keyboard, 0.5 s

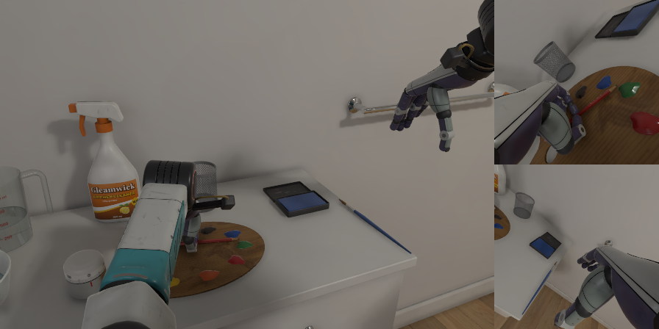R 310 212 622, 0 100 0, -36 0 93, 93, tips 15 -10 122, 21 103 119, 4 105 123, -13 105 119, -28 101 98. L -114 434 595, 0 100 0, 11 0 -99, 0, tips 18 -38 104, 20 -55 103, 7 -32 73, -9 -29 66, -19 -30 58. Camera 435, 0 40 92, 100 1 0

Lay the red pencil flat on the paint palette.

L> z5 thumb 0 9 0 index -2 -11 3 middle 0 -2 9 ring 0 1 7 little -1 -1 8
